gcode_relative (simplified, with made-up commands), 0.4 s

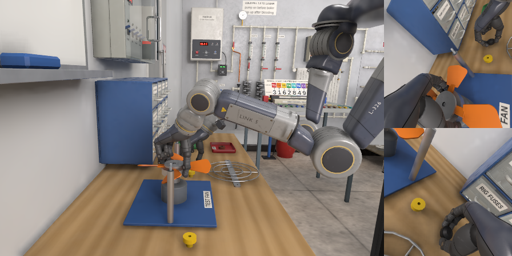R 529 -267 15, 0 0 -100, 99 17 0, 20, tips 15 29 124, 24 63 125, 6 65 125, -10 43 56, -22 42 51. L 571 3 99, 0 0 -100, -71 71 0, 62, tips 15 -7 124, 24 -84 125, 6 -85 125, -10 -43 56, -22 -42 51. Base. Camera 521 693 359, 1 -98 -21, -100 -1 2

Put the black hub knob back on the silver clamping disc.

T1 G91 G1 X0.0 Y0.0 Z0.0 A0.0 B0.0 C0.0 S4.9
T2 G91 G1 X-0.4 Y-0.3 Z-7.4 A0.0 B0.0 C0.0 S47.5
T2 M100 (thumb) 0.9 -0.2 0.7
T2 M100 (middle) 0.0 0.8 -1.0
